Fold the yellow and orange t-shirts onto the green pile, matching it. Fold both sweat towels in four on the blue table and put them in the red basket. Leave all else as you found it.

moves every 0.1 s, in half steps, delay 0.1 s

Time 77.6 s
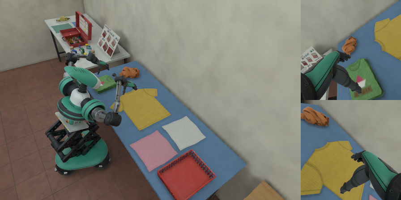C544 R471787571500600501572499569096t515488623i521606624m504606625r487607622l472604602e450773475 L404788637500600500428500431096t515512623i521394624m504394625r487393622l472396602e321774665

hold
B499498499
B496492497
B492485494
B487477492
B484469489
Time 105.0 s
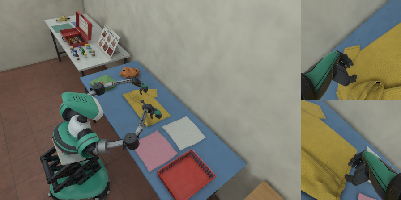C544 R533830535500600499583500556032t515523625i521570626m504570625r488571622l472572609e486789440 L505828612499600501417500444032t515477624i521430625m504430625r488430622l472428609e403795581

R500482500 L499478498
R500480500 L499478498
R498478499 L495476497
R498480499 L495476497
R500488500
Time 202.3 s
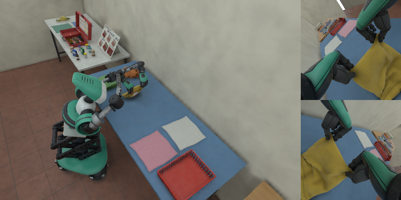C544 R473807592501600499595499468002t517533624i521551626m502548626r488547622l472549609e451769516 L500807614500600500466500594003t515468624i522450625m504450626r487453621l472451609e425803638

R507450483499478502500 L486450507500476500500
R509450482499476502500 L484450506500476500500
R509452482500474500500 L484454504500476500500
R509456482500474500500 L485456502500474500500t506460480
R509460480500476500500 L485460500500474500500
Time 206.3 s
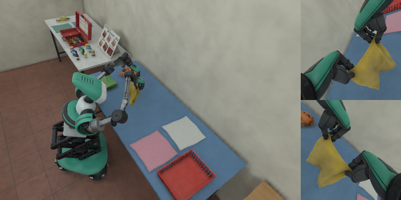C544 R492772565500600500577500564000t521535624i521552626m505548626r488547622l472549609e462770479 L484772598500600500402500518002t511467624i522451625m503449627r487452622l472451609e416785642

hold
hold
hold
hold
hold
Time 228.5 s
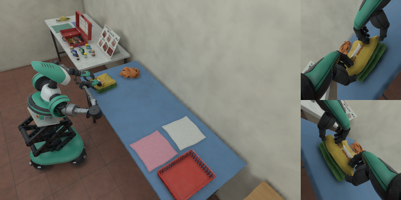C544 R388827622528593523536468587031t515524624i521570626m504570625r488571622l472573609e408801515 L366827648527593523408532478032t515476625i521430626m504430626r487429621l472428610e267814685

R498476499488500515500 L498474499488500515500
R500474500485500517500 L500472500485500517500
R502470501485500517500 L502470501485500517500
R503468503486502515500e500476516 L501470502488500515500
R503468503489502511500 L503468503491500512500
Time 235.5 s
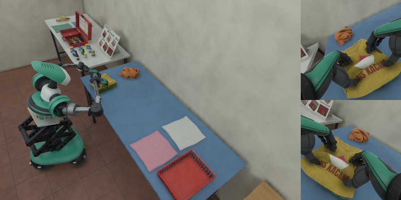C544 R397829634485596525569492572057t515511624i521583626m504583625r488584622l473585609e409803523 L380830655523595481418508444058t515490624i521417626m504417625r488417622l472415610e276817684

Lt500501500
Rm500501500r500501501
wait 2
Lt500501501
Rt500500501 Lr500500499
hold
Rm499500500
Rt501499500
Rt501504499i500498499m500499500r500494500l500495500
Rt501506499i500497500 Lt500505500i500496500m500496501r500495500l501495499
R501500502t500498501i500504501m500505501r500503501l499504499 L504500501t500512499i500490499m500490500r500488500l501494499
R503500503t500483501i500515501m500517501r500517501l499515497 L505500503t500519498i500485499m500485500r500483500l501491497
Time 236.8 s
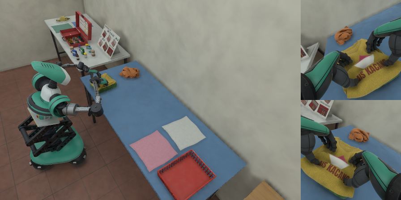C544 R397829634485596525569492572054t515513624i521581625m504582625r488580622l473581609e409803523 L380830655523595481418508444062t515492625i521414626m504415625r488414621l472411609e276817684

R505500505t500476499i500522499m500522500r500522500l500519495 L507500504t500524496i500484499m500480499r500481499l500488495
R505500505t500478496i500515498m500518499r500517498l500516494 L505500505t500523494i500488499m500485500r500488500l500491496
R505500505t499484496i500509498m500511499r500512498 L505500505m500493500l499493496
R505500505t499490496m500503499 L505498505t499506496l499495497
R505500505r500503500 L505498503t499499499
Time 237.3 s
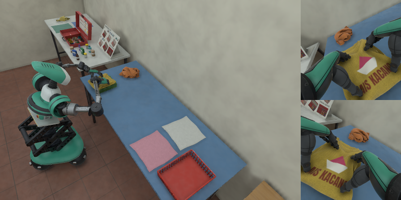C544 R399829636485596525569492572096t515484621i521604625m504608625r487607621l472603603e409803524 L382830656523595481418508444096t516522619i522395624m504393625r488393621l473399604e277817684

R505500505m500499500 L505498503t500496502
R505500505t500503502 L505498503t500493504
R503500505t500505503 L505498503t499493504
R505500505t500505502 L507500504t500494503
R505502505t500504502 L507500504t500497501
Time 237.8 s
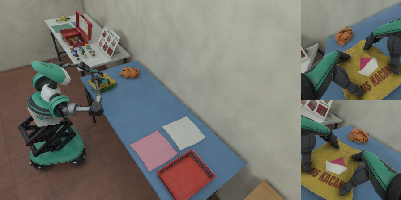C544 R400829637485596525569492572096t515485622i521605624m504606625r487607622l472603603e409804525 L383829657523595481418508444096t515515622i522395624m504393625r488393621l473398604e278817683

R505502505 L505500503t500498501
R505502505t500503501 L505500503
R505502505t500504501 L505500503
R505502505 L505502503
L503502503
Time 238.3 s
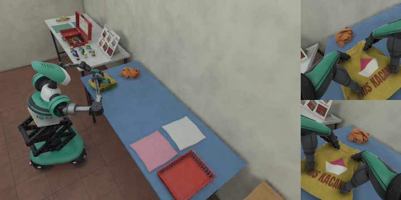C544 R401830638485596525569492572096t515487623i521605624m504606625r487607622l472603603e409804526 L385829658523595481418508444096t515513623i522395624m504393625r488393621l472398604e279817683

L502502501t500499500
L502502501
L502504499
Rt499503501 Lt500498501
hold
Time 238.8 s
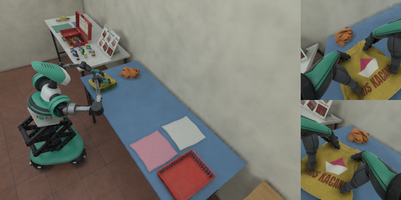C544 R401830639485596525569492572096t515488623i521605624m504606625r487607622l472603603e409804526 L385830658523595481418508444096t515512623i522395624m504393625r488393621l472398604e279818683

hold
hold
R502486499 L497486505
R505472495t500502500 L492470508
R508460494 L491456512
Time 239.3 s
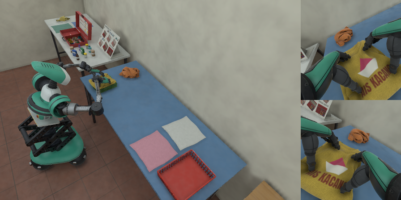C544 R402827638485596525569492572096t515490624i521605624m504606625r487607622l472603603e409803526 L384827659523595481418508444096t515511623i522395624m504393625r488393621l472398604e279817683

R508456492501498498500t500499500 L489454510501500502500t500501500
R511452490495498495500t500498500 L491452512505500505500
R513450491489498493500t500498500 L490450514508502510500r500501500
R514448493484496490500 L491448518511504513500
R516448494482496489500e494462523 L493446519513504514500
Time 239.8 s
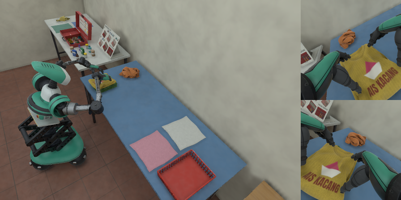C544 R405815636489598519567493574096t515488623i521605624m504606625r487607622l472603603e408798529 L382815662517597485417506445096t515512623i522395624m504393625r488393621l472398603e282810683

R518448494484496490500e491458525 L494448521513504514500
R518450494484496490500 L496450522513504514500
R519454497484496490500 L496454524513504514500
R519458497486498490500 L498458524511504513500
R519462497488498491500 L498462522510502511500
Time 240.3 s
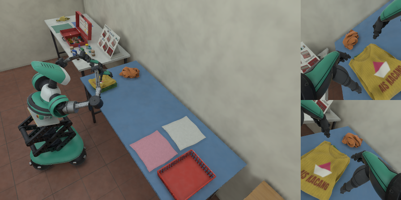C544 R410803634497600505565498576096t515488623i521605624m504606625r487607622l472603603e406789535 L380803669504600496414501448096t515512623i522395624m504393625r488394621l472398603e288800681

R517466498489498493500 L499466520510502509500
R511478499493498496500 L499478512507502506500
hold
hold
L500498500
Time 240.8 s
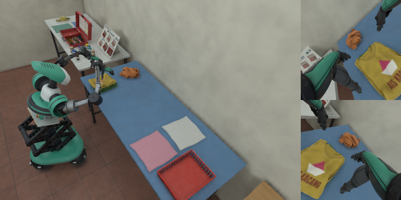C544 R413799634500600500564500577096t515488623i521605624m504606625r487607622l472603603e405786538 L380799672500600500414500449096t515512623i522395624m504393625r488394621l472398603e290797679

hold
hold
B502499500
B506496499
B511493499
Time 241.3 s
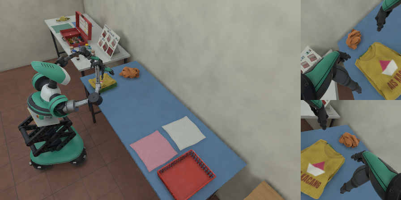C544 R413798634500600500564500577096t515488623i521605624m504606625r487607622l472603603e406786538 L380798672500600500414500449096t515512623i522395624m504393625r488394621l472398603e291797680

B516491498
B520489498
B523486497
L500500500 B526484497
B530482497
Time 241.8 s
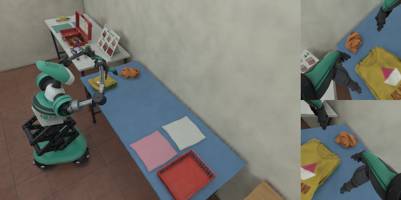C544 R426799635500600500564500577096t515488623i521605624m504606625r487607622l472603603e418786539 L394799673500600500413500450096t515512623i522395624m504393625r488394621l472398603e304797681

B532481497
B534479496
B535479496
R501498498 B536479496
B535479496
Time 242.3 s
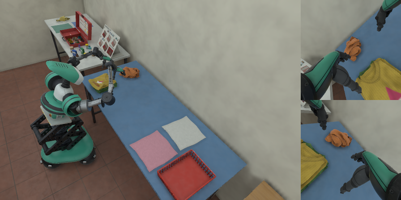C544 R445799636500600500565500576096t515488623i521605624m504606625r487607622l472603603e438786540 L413799674500600500413500451096t515512623i522395624m504393625r488394621l472398603e326797684

B534479496
B533480496
B531482496
B528483497
B524485497
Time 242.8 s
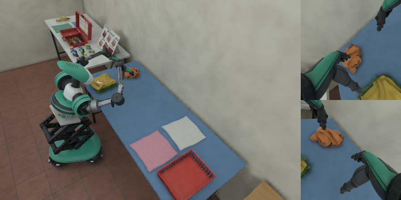C544 R466799637500600500566500575096t515488623i521605624m504606625r487607622l472603603e456786541 L435799676500600500412500452096t515512623i522395624m504393625r488394621l472398603e346797687

B521487498
B517490498
B513492499
B508495499
hold
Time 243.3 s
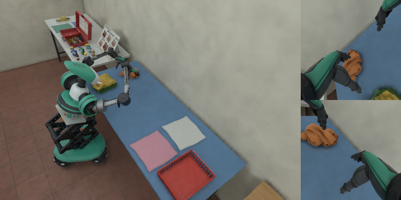C544 R477799637500600500567500574096t515488623i521605624m504606625r487607622l472603603e466786541 L446799676500600500412500453096t515512623i522395624m504393625r488394621l472398603e356797688

hold
hold
hold
hold
L513500507500498500500t500496501i499507501m500503500r500503500l500503502
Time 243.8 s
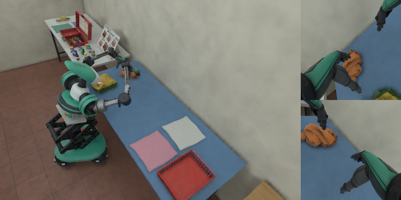C544 R477799637500600500567500574096t515488623i521605624m504606625r487607622l472603603e466786541 L446799676500600500412500453096t515512623i522395624m504393625r488394621l472398603e356797688

L525500517500496500500t500490501i499512501m500509500r500509500l500508504
L534504521500496500500t500485501i500514500m500512500r500512500l500510505
L534506519500496500500i500512500m500512500r500512500l500510504
L534508519501496498500i500512500m500512500r500512500l500510502
L532508521501494498500i500513500m500512500r500512500l500512501
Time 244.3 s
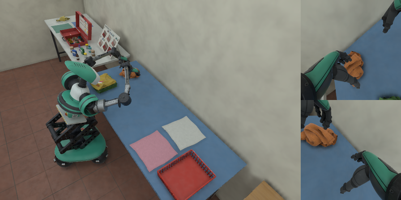C544 R477799637500600500567500574096t515488623i521605624m504606625r487607622l472603603e466786541 L453800681499600499413499450071t515496627i521413625m504408625r488408622l472410609e362796685

L532510521t500498498i500511500m500512500r500512500l500511500
L534512521502494501500t500492499i500505500m500512500r500511500l500503500
L534516521502494501500t500488500i500503500m500505500r500505500l500503500
L534518521501494498500t500488500m500504500r500503500
L532520521501494498500t500491500i500506500m500503500
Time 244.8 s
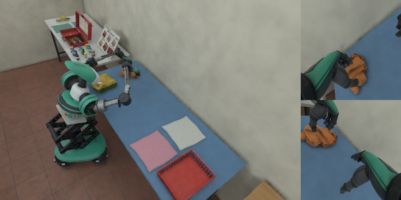C544 R477799637500600500567500574096t515488623i521605624m504606625r487607622l472603603e466786541 L462803686499600500416499446047t515486624i521425625m504424625r488424622l472422610e367796682

L532522521501492498500t499500500i500501500m500502500
L532524521500492500500t500498500i500501500
L530526518500494500500t500499500i500497500
L528526518502494499500
L526528517502494499500
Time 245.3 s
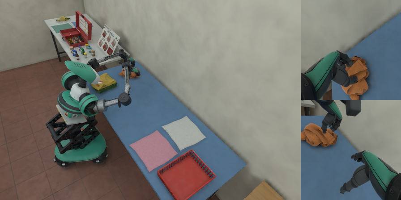C544 R477799637500600500567500574096t515488623i521605624m504606625r487607622l472603603e466786541 L470809691499600499419499442039t515481624i521427625m504426625r488425622l472423610e373797678

L525530517
L525534517500496500500
L523538514e511506490
L520542511501496498500
L512540509
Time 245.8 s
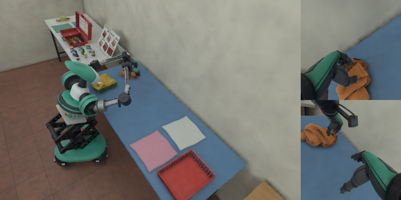C544 R477799637500600500567500574096t515488623i521605624m504606625r487607622l472603603e466786541 L477820696500600500421500438040t515480624i521426625m504426625r488425622l472423610e377799675

L507538506500498500500
L501536502500498500500
L500536500
L498536499
L500534500
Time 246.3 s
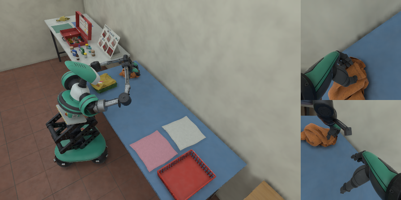C544 R477799637500600500567500574096t515488623i521605624m504606625r487607622l472603603e466786541 L478828697500600500422500437040t515480624i521426625m504426625r488425622l472423610e376804676

L500534500
L501530498
L499520498
hold
hold
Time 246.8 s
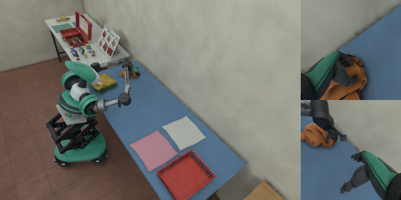C544 R477799637500600500567500574096t515488623i521605624m504606625r487607622l472603603e466786541 L478836697500600500422500437040t515480624i521426625m504426625r488425622l472423610e375808677

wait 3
L500504500t500497500i500504500m500504500r500504500l500503500
L498510501t500495500i500505500m500505500r500505500l500504500
L498514501i500505500m500505500r500505500l500504500
L499512502t500496500i500505500m500505500r500505500l500505500
L500506500t500496500i500505500m500505500r500505500l500505500
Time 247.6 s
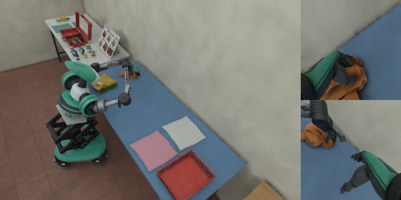C544 R477799637500600500567500574096t515488623i521605624m504606625r487607622l472603603e466786541 L477837697500600500422500437030t515476624i521431625m504431625r488430622l472428610e375809677

Li500505500m500505500r500505500l500505500
Lt500496500i500505500m500505500r500505500l500505500
Lt500496500i500505500m500505500r500505500l500506500
Lt500495500i500505500m500505500r500505500l500506500
Lt499495500i500505500m500505500r500505500l500506500
